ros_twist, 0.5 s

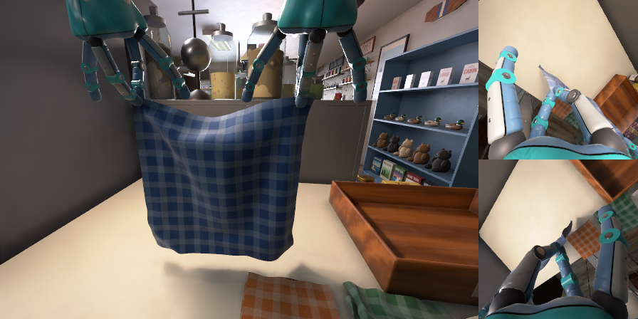R 457 -30 324, 37 1 -93, -93 0 -37, 0, tips 0 -4 124, 76 0 122, 0 3 126, -76 0 122. L 454 216 327, 37 -2 -93, 93 2 37, 0, tips 0 -1 123, 76 0 122, 0 -9 126, -75 0 122. Base. Head 9 17. Camera 169 14 317, 94 14 -30, 15 -99 0

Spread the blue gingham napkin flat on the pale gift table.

right_twist: {linear: {x: 0.018, y: -0.005, z: -0.020}, angular: {x: 0.00, y: 0.00, z: 0.00}}
right_gripper: {position: 0.000}
right_thumb: {thumb_x: 0.000, thumb_y: 0.000, thumb_z: 0.000}
right_index: {index_x: 0.000, index_y: 0.000, index_z: 0.000}
right_middle: {middle_x: 0.000, middle_y: 0.000, middle_z: 0.000}
right_ring: {ring_x: 0.000, ring_y: 0.000, ring_z: 0.000}
left_twist: {linear: {x: 0.018, y: 0.007, z: -0.019}, angular: {x: 0.00, y: 0.00, z: 0.00}}
left_gripper: {position: 0.000}
left_thumb: {thumb_x: 0.000, thumb_y: 0.000, thumb_z: 0.000}
left_index: {index_x: 0.000, index_y: 0.000, index_z: 0.000}
left_middle: {middle_x: 0.000, middle_y: 0.000, middle_z: 0.000}
left_ring: {ring_x: 0.000, ring_y: 0.000, ring_z: 0.000}
cmd_vel: {linear: {x: 0.000, y: 0.000}, angular: {z: 0.000}}
head: {pan: 0.00, tilt: 0.00}
